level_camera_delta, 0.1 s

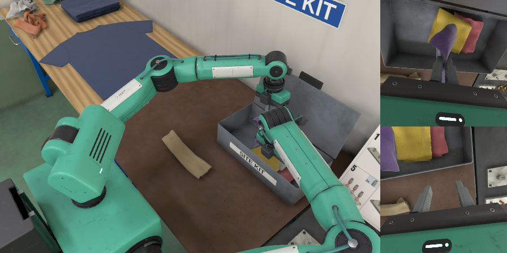R 254 805 632, 18 97 15, 61 1 -79, 49. L 271 797 826, 6 99 -9, 60 -11 -79, 7. Base. Camera 1012, -1 71 70, 100 2 0

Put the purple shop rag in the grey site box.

R500500500 L522518488500499499501 B500500500
